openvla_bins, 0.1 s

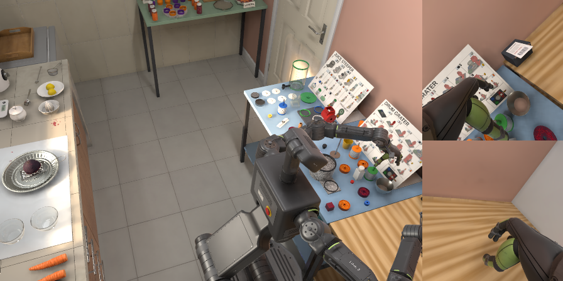R 881 475 1418, 20 60 77, 87 26 -42, 36, tips 15 21 125, 23 72 125, 6 72 125, -10 40 67, -21 39 60. L 895 118 1816, -1 70 72, -99 9 -10, 96, tips 15 12 123, 23 -104 125, 6 -105 125, -10 -40 66, -21 -39 60. Base. Camera 1569, 0 -69 -72

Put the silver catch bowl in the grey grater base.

128 128 128 128 128 128 96 128 128 128 128 128 128 128 128 128 128 128 128 128 128 128 133 144 137 128 129 128 255 128 128 128 128 128 128 128 128 128 128 128 128 128 128 128 128 128 128
